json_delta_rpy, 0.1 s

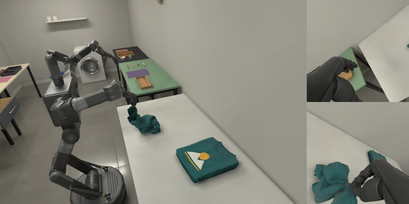R 471 4 1073, 8 -3 -100, 94 -34 8, 0, tips 16 38 125, 21 50 126, 8 49 126, -11 42 119, -28 49 109. L 361 437 1293, 0 0 -100, -100 0 0, 96, tips 15 12 123, 21 -106 124, 4 -106 125, -13 -107 122, -28 -104 102. Base. Camera 317 -1280 1817, 21 84 -50, 96 -28 -7

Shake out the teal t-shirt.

{"right": {"position": {"x": 0.9, "y": -0.8, "z": 9.0}, "rotation": {"roll": -0.1, "pitch": -0.7, "yaw": 1.0}}, "left": {"position": {"x": 1.6, "y": -0.8, "z": 1.3}, "rotation": {"roll": -0.1, "pitch": -0.7, "yaw": -0.5}}}
